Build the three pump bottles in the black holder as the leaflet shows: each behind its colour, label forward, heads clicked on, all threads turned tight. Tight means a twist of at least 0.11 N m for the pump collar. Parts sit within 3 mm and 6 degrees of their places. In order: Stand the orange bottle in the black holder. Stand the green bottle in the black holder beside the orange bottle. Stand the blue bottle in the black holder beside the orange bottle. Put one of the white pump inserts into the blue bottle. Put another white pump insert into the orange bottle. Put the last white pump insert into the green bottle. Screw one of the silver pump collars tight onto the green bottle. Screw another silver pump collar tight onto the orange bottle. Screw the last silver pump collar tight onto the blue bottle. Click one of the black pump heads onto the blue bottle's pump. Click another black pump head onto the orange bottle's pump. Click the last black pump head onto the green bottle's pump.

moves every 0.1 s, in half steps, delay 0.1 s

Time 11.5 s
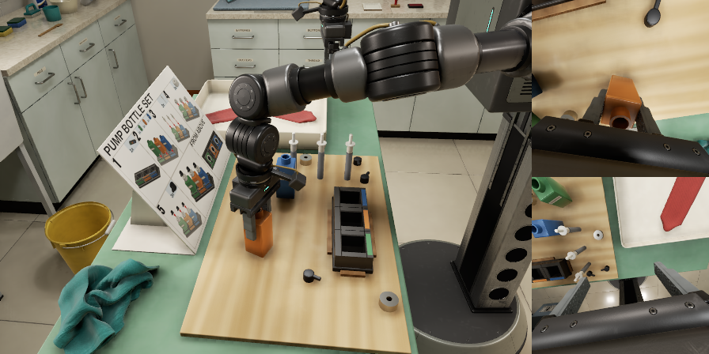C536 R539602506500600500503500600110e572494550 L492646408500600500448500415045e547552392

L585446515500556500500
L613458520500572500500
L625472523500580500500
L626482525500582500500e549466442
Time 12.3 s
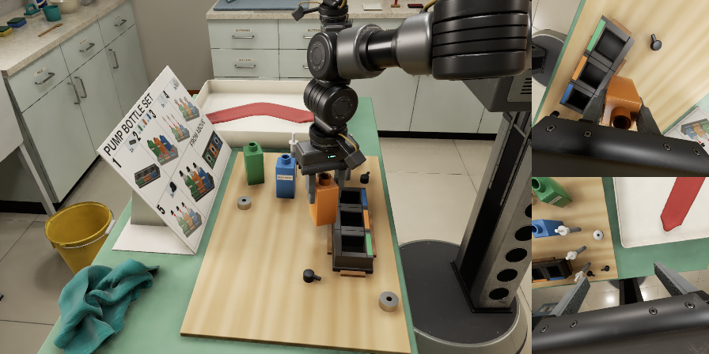C536 R539602506500600500503500600110e571494550 L528632415499600500402499481045e563537372

L561498511500542498500
L542508508500528498500
L526516504500516498500
L512514503
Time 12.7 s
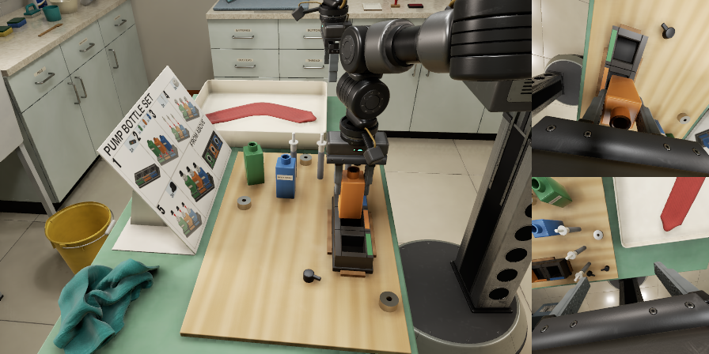C536 R539602506500600500503500600110e571494550 L541631417499600500401500511045e566537368

hold
hold
hold
L498516502e494504505
L498532502e489514507
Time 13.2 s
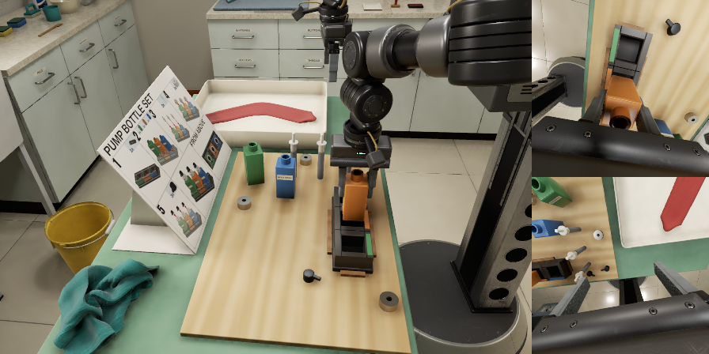C536 R539602506500600500503500600110e571494550 L543633418500600500401500513045e566538368

L498544500e488524505
L500544500e490528501
L500538500e492524501
L502526500
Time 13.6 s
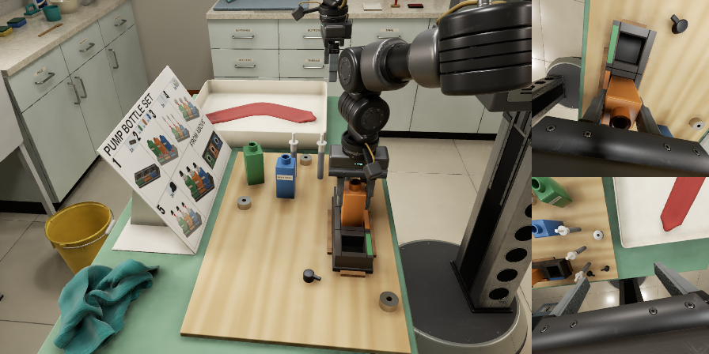C536 R539602506500600500503500600110e571493550 L542640418501600500401501513045e564541369

L500512500
hold
hold
hold
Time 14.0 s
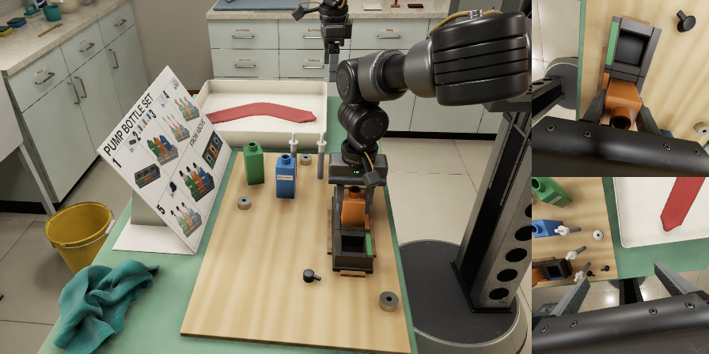C536 R539602506500600500503500600110e572494550 L542644418500600500401500513045e563544370

L500500500500500500510
hold
hold
hold
hold
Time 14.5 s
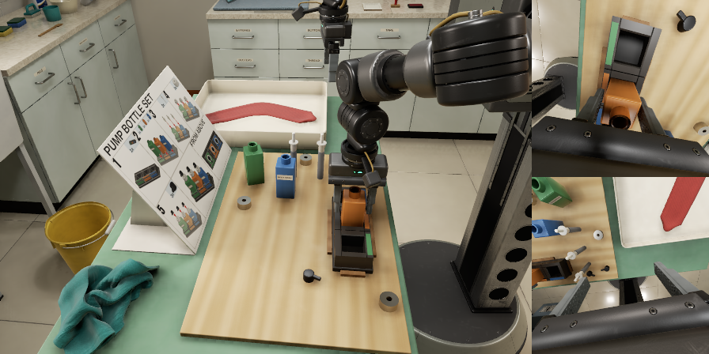C536 R539602506500600500503500600110e572494550 L542644418500600500401500513055e563544369

hold
L500470502
L500436502
L498394504
L491382509500506500511e524424504
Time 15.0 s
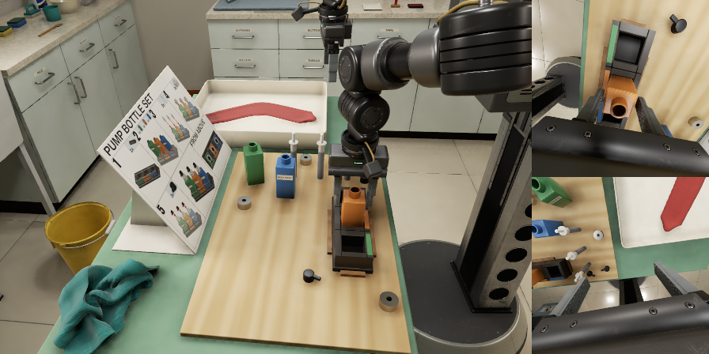C536 R539602506500600500503500600110e572494550 L542636418500600500401500513055e564541369

L460410541500526500500e491436539
L428456572500548500500e451460580
L404492596500564500500
L393506603500568500500
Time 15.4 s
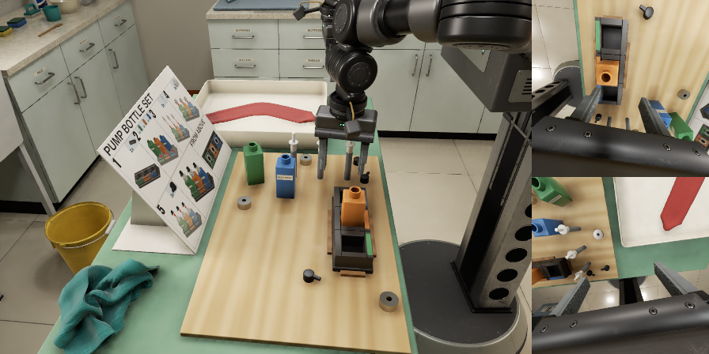C536 R540601506500600500503500600110e571494550 L533621427500600500406500533066e563529375

L397512604500568500500
L399512602500566500500
L401510600500568502500e450504636
L399512600500566502500
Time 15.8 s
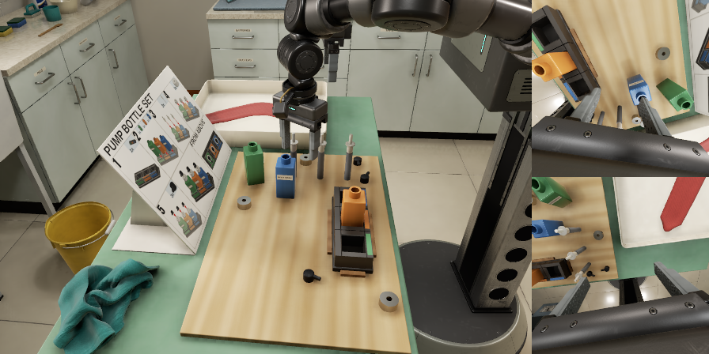C536 R539602506500600500503500600110e571494550 L513623446501600500430501571066e550529399

L404510594500562502500
L410512587500558502500
L426512570500550502500
L441514555502538502500e488544593
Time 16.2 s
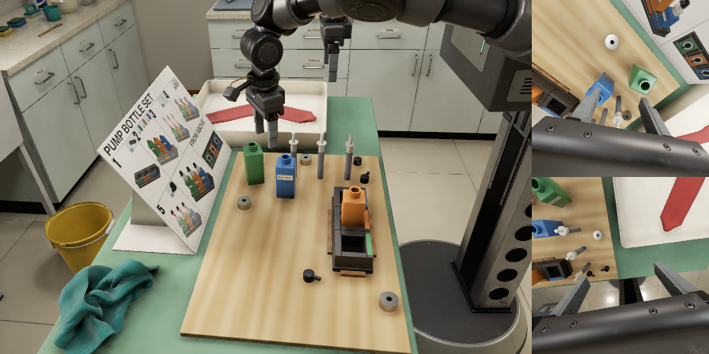C536 R539602506500600500503500600110e571494550 L495625464501600500464501593066e543532426

L463518537502524502500e491544561
L478522520500514502500e495534536
L489516507e499516516
Le500506504
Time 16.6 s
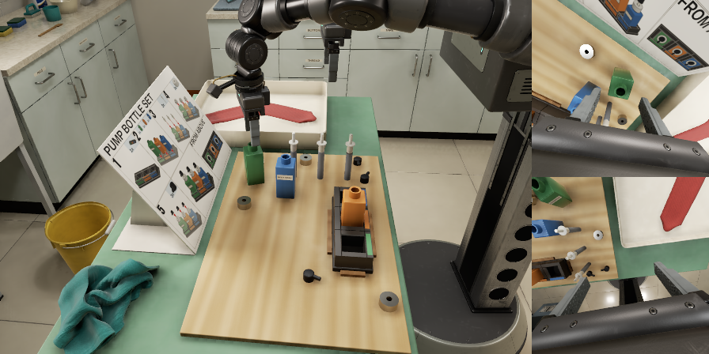C536 R539602506500600500503500600110e571494550 L488628471500600500479500598066e541540440

hold
hold
hold
L500528500
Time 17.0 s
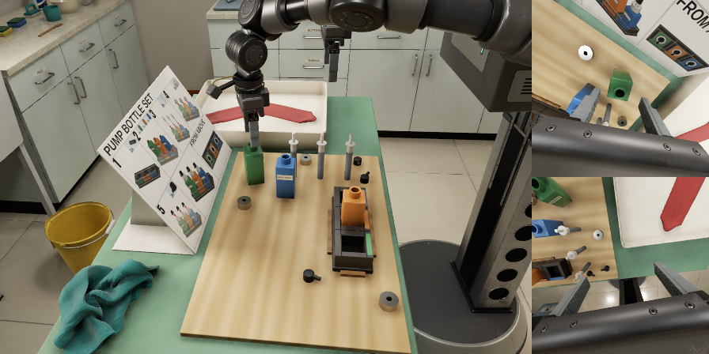C536 R539602506500600500503500600110e571494550 L488629471500600500479500598066e541540441

L502556500500502500500
L502578498e488566497
L500574498e492562501
L500562498
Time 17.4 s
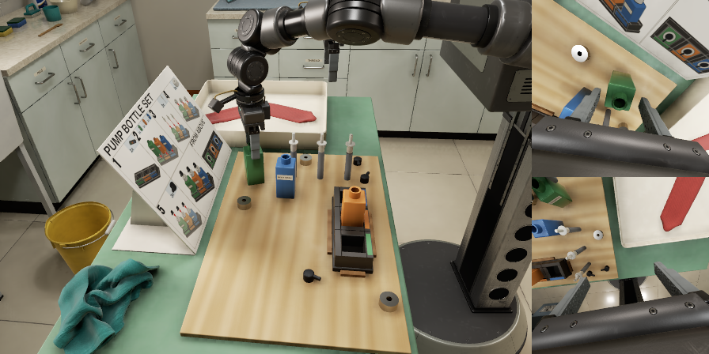C536 R539602506500600500503500600110e571494550 L488639471500600500480500598066e540547441

L500542500500500500500
L500520500
hold
hold
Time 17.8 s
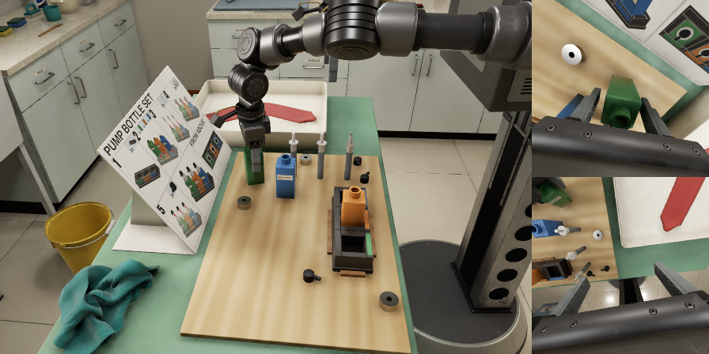C536 R539602506500600500503500600110e571494550 L488647471500600500480500598066e539554442

L500498500500500500477
hold
hold
L502500500
hold
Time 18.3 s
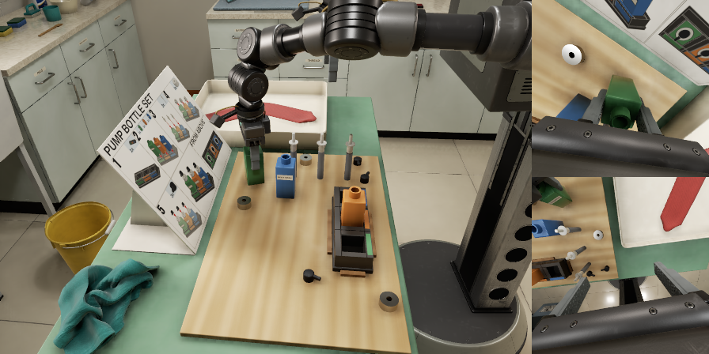C536 R539602506500600500503500600110e571494550 L488646471500600500480500598045e539554442

L500500500500500500497
L500500500500500500497
L500500500500500500497
L500500500500500500497
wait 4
L502472500
L504438496
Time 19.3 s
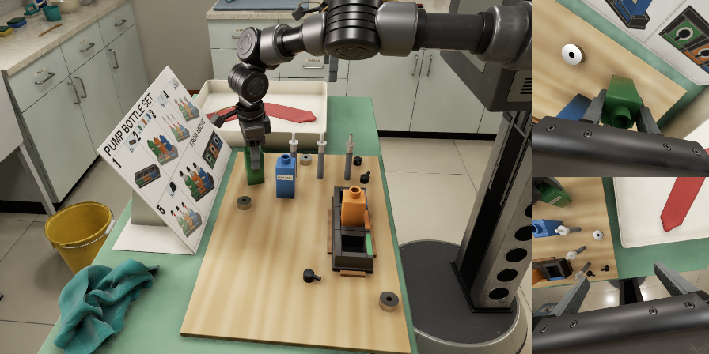C536 R539602506500600500503500600110e571494550 L488646471500600500480500598045e539554442

L511400485
L523384470500504500500
L536382449500508500500
L550394430500510500500
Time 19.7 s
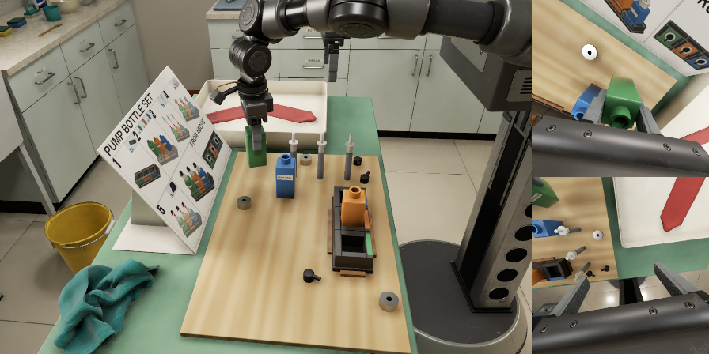C536 R539602506500600500503500600110e571494550 L491628467500600500482500598045e540542436

L564418413500510498500
L571434402500512498500
L577454394500514498500e549450370
L580470390500514500500e555462372
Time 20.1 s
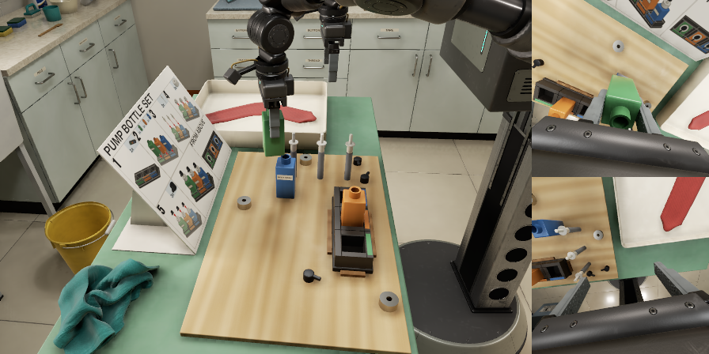C536 R539602506500600500503500600110e571494550 L503612451500600500489500599045e546527414

L582482387500514498500
L582488387500514498500
L584494385500514498500
L584500385500514498500
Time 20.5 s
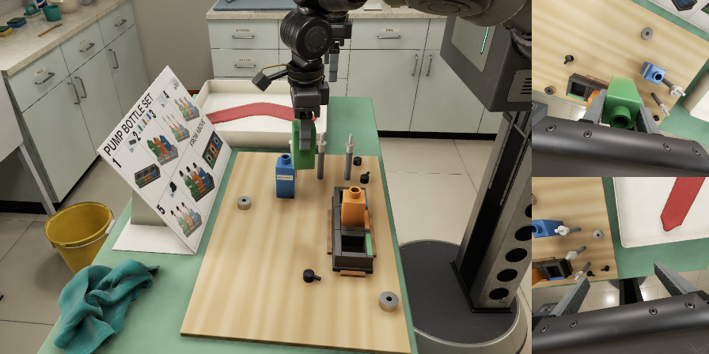C536 R539602506500600500503500600110e571494550 L518608429499600500499500600045e558521389

L582516387500514498500
L577536394498514498500e572528404
L566564411498512500500e559542421
L550582432498510500500e539552441
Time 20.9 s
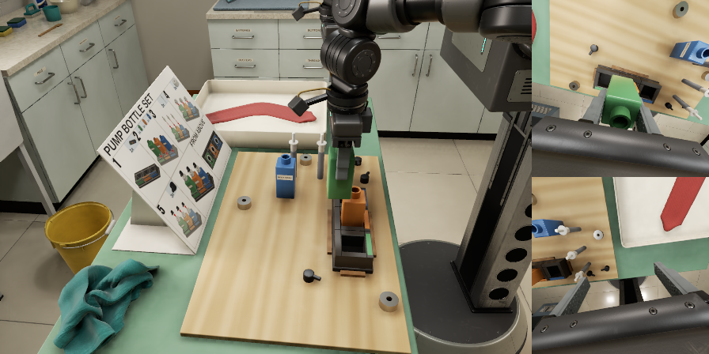C536 R539602506500600500503500600110e571494550 L534612408500600500508500600045e573525367

L532588455e519554460
L518580473500504498500e502546480
L507562491
L502542498
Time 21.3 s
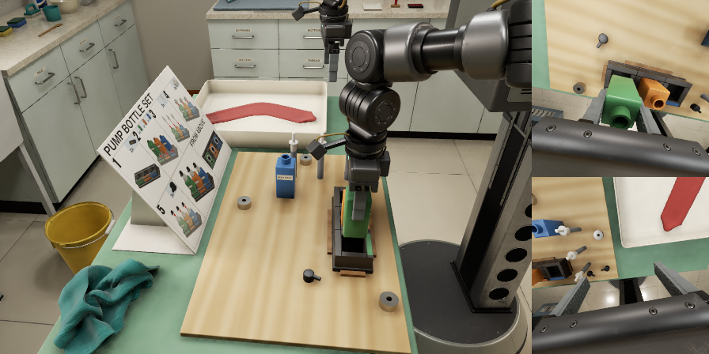C536 R539602506500600500503500600110e571493550 L540629400500600500512500599045e578535359

L500522500
hold
hold
hold
L500516502e498516496
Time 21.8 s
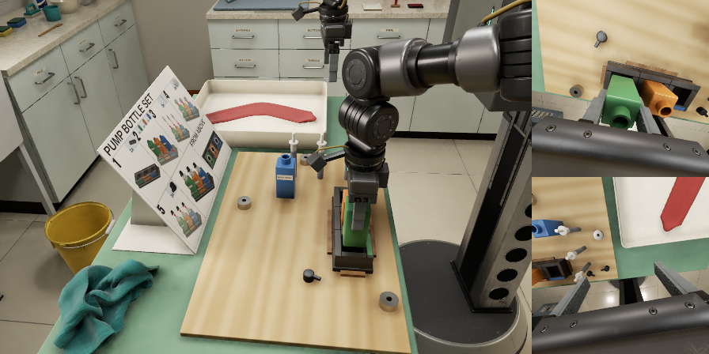C536 R539602506500600500503500600110e571493550 L540633399500600500512500599045e577538358

L500532502e492534497
L502546500500502500500
L500544500
L502538500
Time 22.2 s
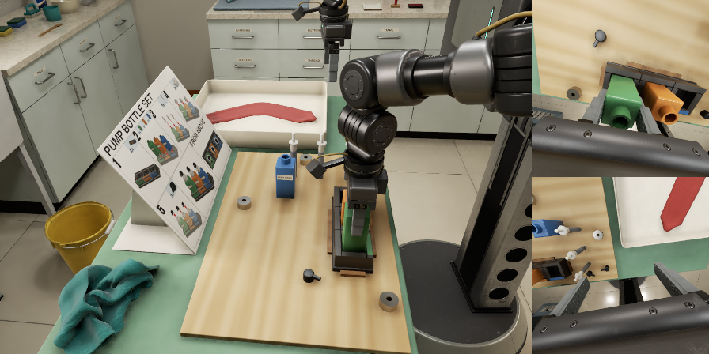C536 R539602506500600500503500600110e571494550 L540638399500600500513500599045e576542358

L500526500
hold
hold
hold
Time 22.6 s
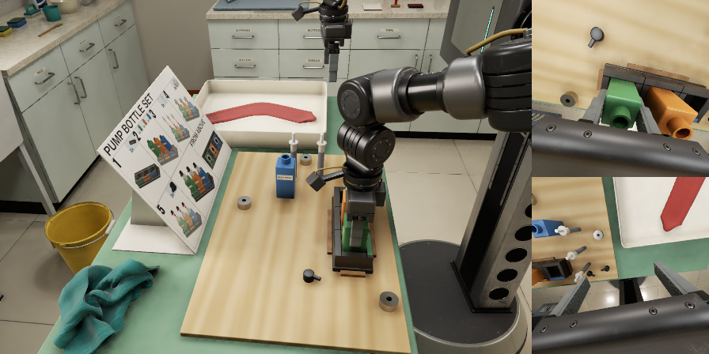C536 R539602506500600500503500600110e571494550 L540644399500600500513500599045e574546358

L500502500500500500510
hold
hold
hold
hold
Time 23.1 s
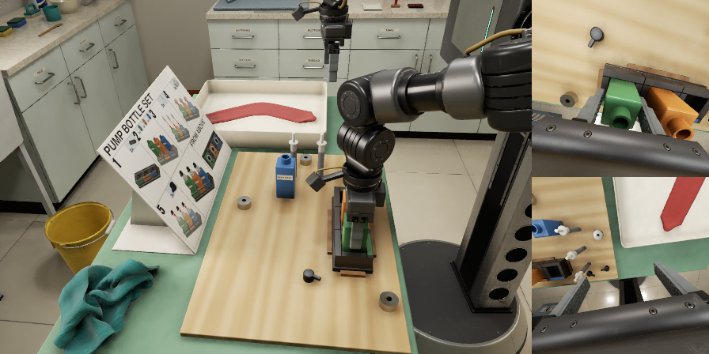C536 R539602506500600500503500600110e571494550 L540644399500600500513500599055e574546358

hold
L502468502
L500434502
L497396506
L495384514500500500511
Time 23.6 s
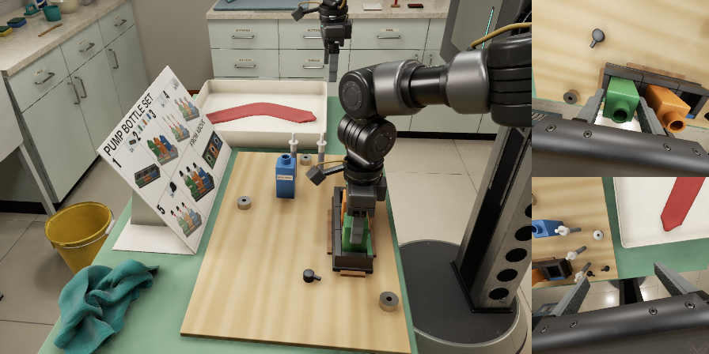C536 R539602506500600500503500600110e571494550 L540638399500600500513500599055e576543358

L474410550e477440540
L450454590e433452577
L434492619
L429508626
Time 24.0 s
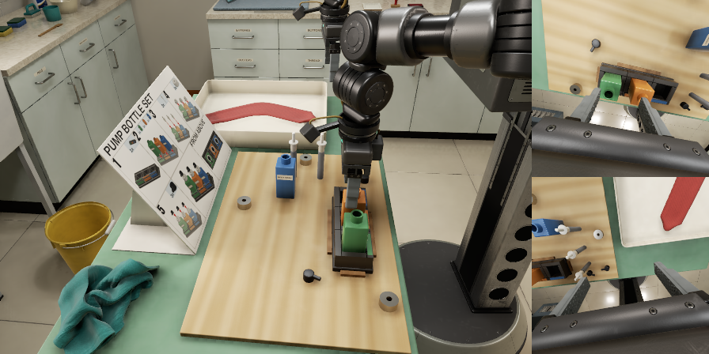C536 R540601506500600500503500600110e571494549 L535621408500600500513500599066e572533364

L431514627500502500500
L433512623
L436510619
L436512615500502500500e444506618
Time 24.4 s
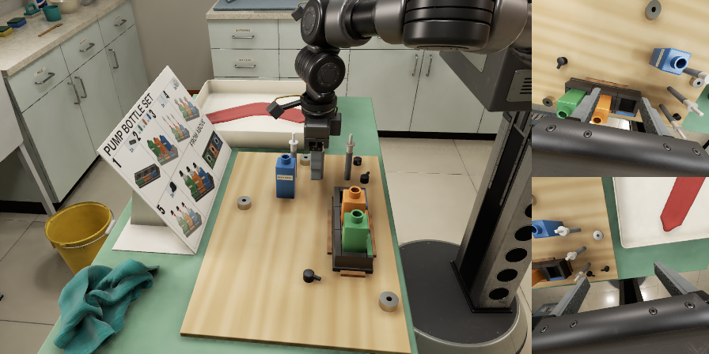C536 R539602506500600500503500600110e571494550 L522623432500600500514500599066e555532386

L445514600
L455514580
L472518552
L484520529
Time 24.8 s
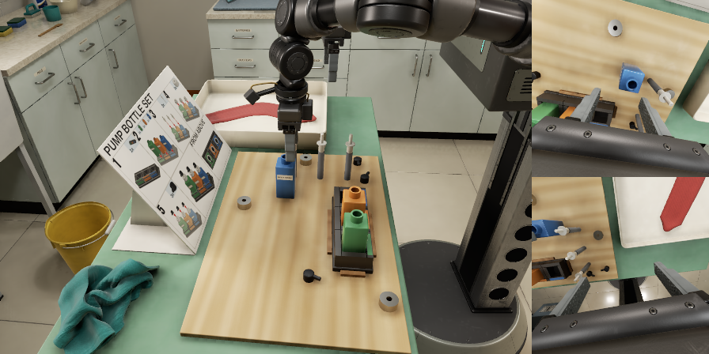C536 R539602506500600500503500600110e571493549 L511626452501600499515501599066e545534407

L493516509
L498506504
hold
hold
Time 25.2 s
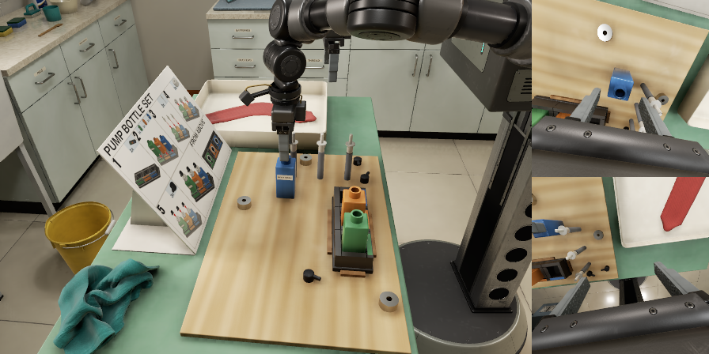C536 R539602506500600500503500600110e571493549 L508629456501600500515500599066e544537411

hold
L500526500
L500554498
L500576498
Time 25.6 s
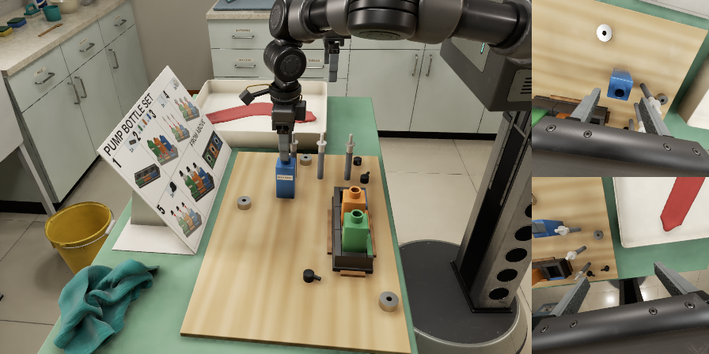C536 R539602506500600500503500600110e571493550 L508630456500600500515500599066e544537411

L498576498
L500562500
L502542500
L502520502
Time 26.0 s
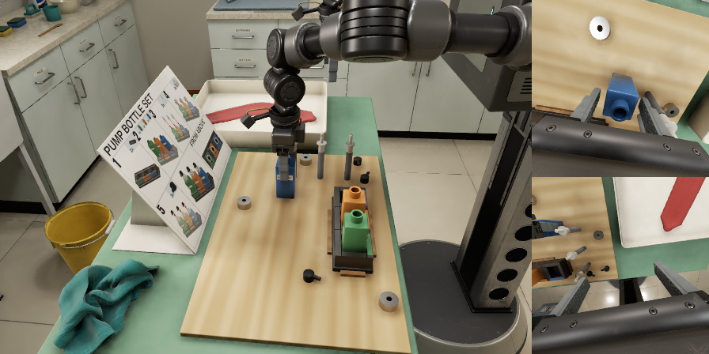C536 R539602506500600500503500600110e571493550 L508644456501600500515500599066e541547412

L500506500
hold
L500500500500500500477
L500500500
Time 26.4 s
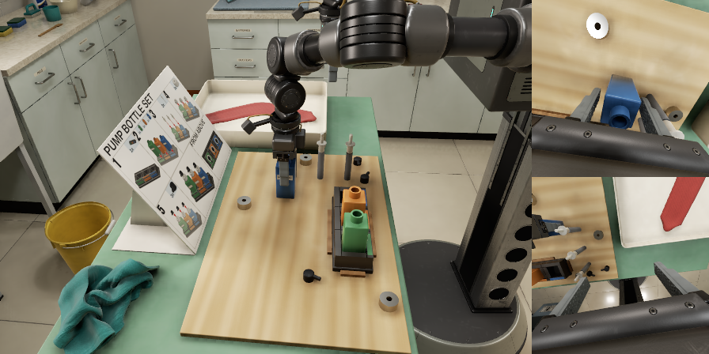C536 R539602506500600500503500600110e571493550 L508646456500600500515500599066e541549412

hold
hold
L500498500500500502497
hold
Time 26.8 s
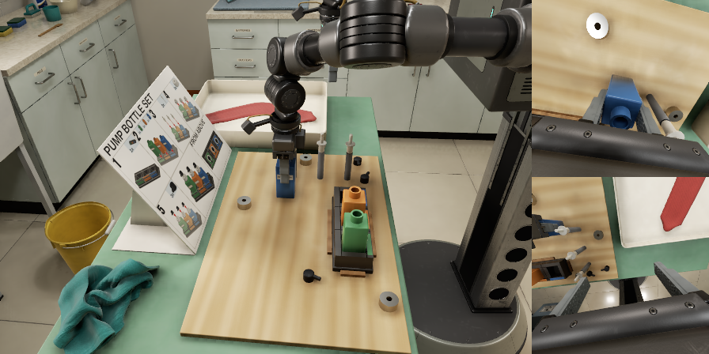C536 R539602506500600500503500600110e571493550 L508647456500600500515500599045e541549412

hold
hold
L504472498500496498500
L510444495500488498500
L534426483500460500500e517452461
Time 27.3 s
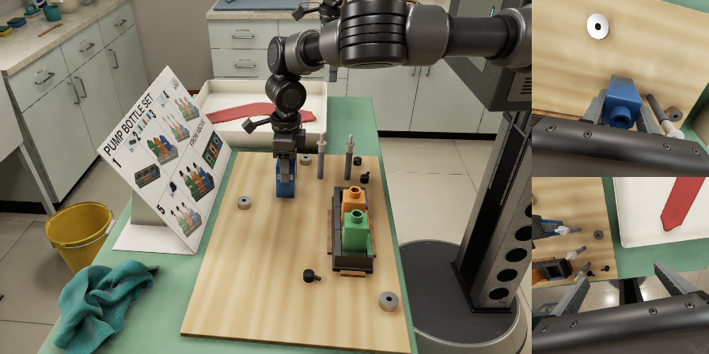C536 R539602506500600500503500600110e571494550 L509645456500600500514500599045e541548412

L561434471500428500500e526458436
L580452461500404500500e529474424
L586474453500392500500e530478428
L588490451500390498500e530484432
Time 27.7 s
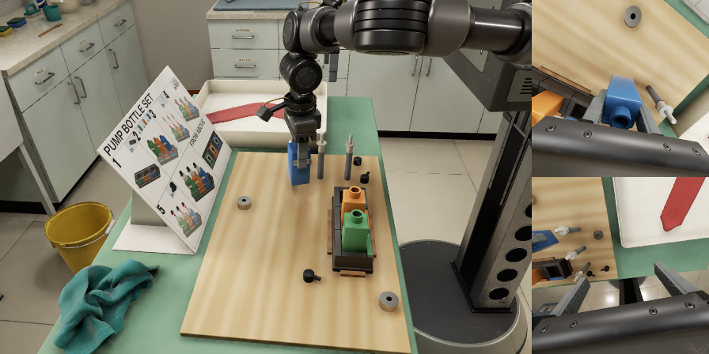C536 R539602506500600500503500600110e571494550 L518633451499600500474500597045e546540401

L586492455500392498500e530490436
L580492461500400498500e527500444
L571494464500410498500e526500450
L559498471500426498500
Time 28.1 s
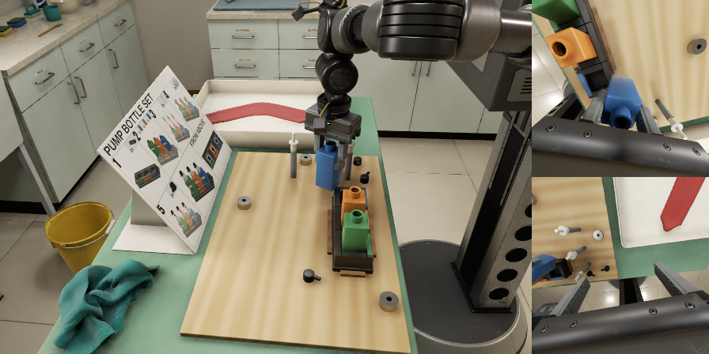C536 R539602506500600500503500600110e571493550 L534631442499600500417500556045e551538389

L548502476500442498500
L531510485500462500500
L519516492500478500500
L508514497
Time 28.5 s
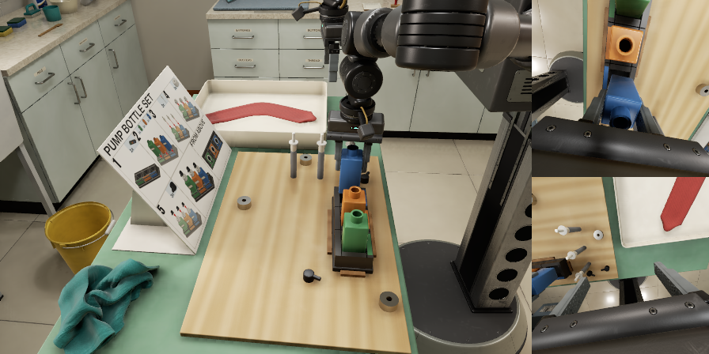C536 R539602506500600500503500600110e571494550 L544631437500600500402500518045e555539382

L502506498500496498500
hold
hold
hold
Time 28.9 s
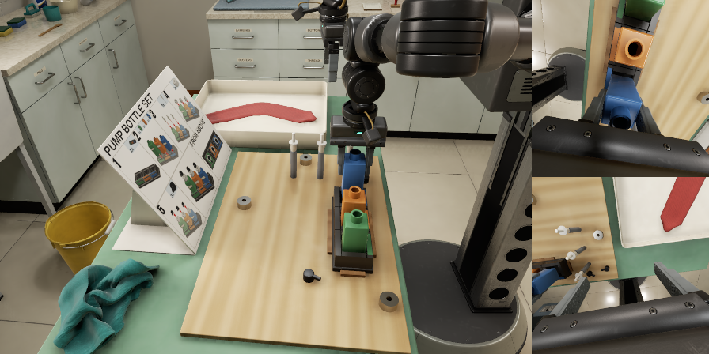C536 R539602506500600500503500600110e571494550 L545633437500600500401500513045e555540382

L500516500
L498534500
L498546498
L498544500500502502500
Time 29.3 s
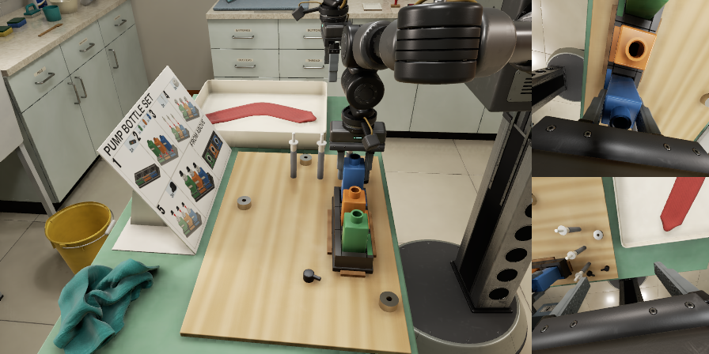C536 R539602506500600500503500600110e571494550 L545637437500600500401500513045e554543382

L500538500
L502526500
L502512500
hold
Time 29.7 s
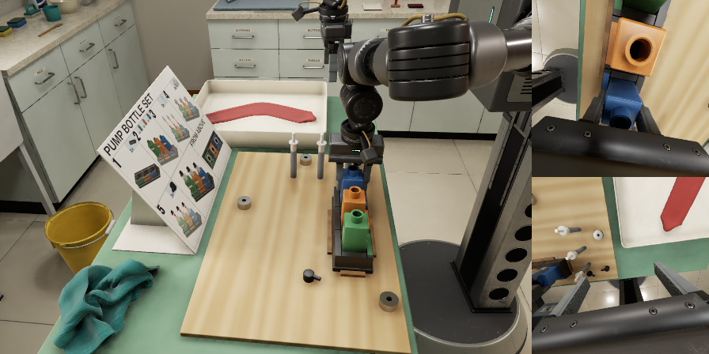C536 R539602506500600500503500600110e571494550 L545644437500600500401500514045e553548382

hold
L500502500500500500510
hold
hold
hold
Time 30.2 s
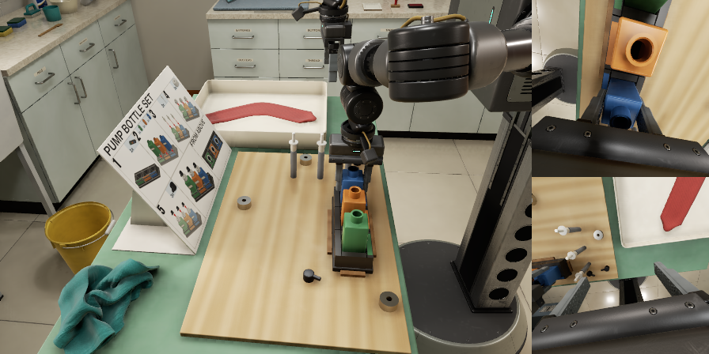C536 R539602506500600500503500600110e571494550 L545644437500600500401500514054e553549382

hold
hold
R508494529500506500500 L500472500
R515490561500512500500 L500444502e510454499
R526482601500522500500e505490609 L501412514500496500500e511426507
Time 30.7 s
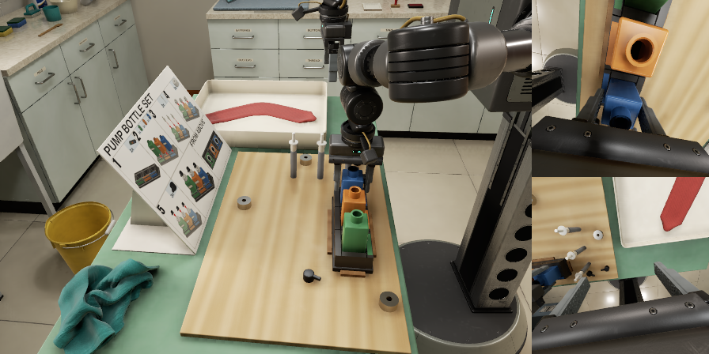C536 R539601507500600500504500600110e572493551 L545643436500600500401500514055e553548382

R532480623500526500500e502502645 L505398533500490500473e510402527
R533478633500528500500e507512659 L510412567498480500500e493410562
R529482631500526500500e517522654 L514442598498472498500e474436592
R525484612500522500500e525518627 L517470612500468498500e465468605
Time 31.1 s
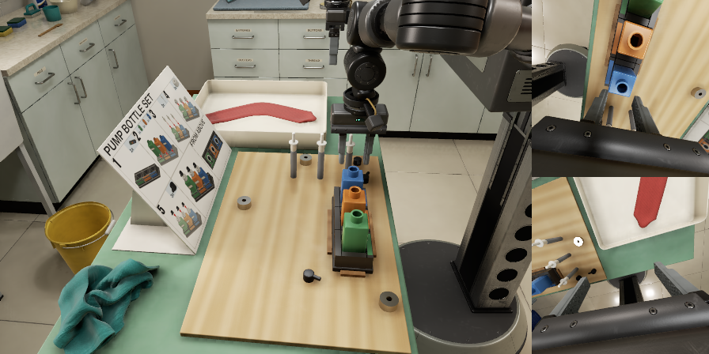C536 R545598529500600500520500598110e573493575 L545625442499600500400499507035e554532387

R521492588500518498500e524518596 L513484605500468500500e467482600
R515502557502514498500e513520565 L513492587502472500500e474492588
R511512533502508500500e499524540 L510500569502478500500
R505510514502504500500e494516518 L506508547502484500500
